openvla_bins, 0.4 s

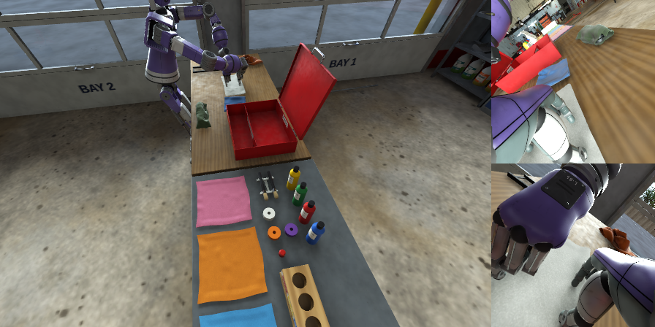R -53 -671 1684, 1 63 78, -17 -77 62, 27, tips 15 17 124, 15 76 125, 7 44 74, -10 40 66. L -158 -657 1673, 2 67 74, -18 -73 66, 28, tips 15 -17 124, 15 -76 126, 6 -44 74, -10 -40 66. Base. Camera 1734, -2 -64 -76

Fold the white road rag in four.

128 130 131 128 128 128 73 128 128 128 128 128 128 128 128 128 128 128 128 128 130 131 128 128 128 73 128 128 128 128 128 128 128 128 128 128 128 128 128 128 128
